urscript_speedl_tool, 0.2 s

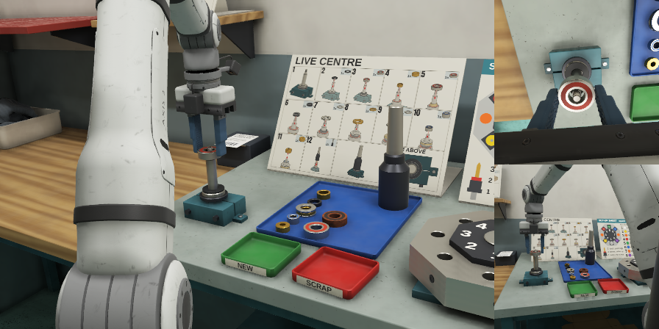R -93 301 994, 0 100 0, 83 0 -55, 46. Base. Camera 446, -2 32 95, 100 6 0

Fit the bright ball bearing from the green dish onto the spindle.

speedl(in_tool([0.002, 0.002, 0.011, 0.00, 0.00, 0.00]), a=5)
rq_move(171)
set_base([0.000, 0.000, 0.00])
